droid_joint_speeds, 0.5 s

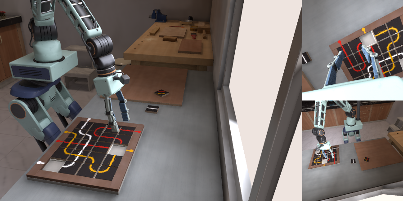R joints 50 41 16 96 -7 33 -22, 505 -341 88, 22 -4 -97, -20 -98 0, 70. Torso joints 356. Base. Camera 761 -1087 573, -17 88 -45, 98 19 2

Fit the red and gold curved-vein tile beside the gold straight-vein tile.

[-0.65, -0.14, -0.23, 0.19, -0.01, 0.00, 0.75, 0.49, 0.000, 0.000, 0.000, 0.000]
